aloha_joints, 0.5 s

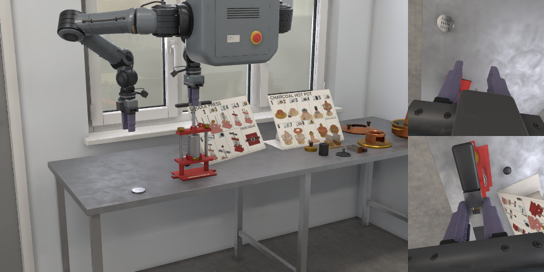R joints 98 7 -112 118 -68 -3 -70, 309 -3 1090, 0 0 -100, 100 0 0, 24. L joints 90 58 -124 123 -60 -18 -114, 331 289 1006, 0 0 -100, 99 11 0, 42. Torso joints 608. Base. Camera -1715 1017 1529, 86 -45 -25, -47 -88 0
[1.568, 1.016, -2.167, 2.146, -1.050, -0.314, -1.990, 0.45, 1.709, 0.116, -1.958, 2.068, -1.180, -0.046, -1.228, 0.25, 0.608, 0.000, 0.000, 0.000]

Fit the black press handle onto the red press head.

[1.568, 1.016, -2.167, 2.146, -1.050, -0.313, -1.990, 0.45, 1.702, 0.113, -1.967, 2.069, -1.174, -0.072, -1.225, 0.12, 0.608, 0.000, 0.000, 0.000]
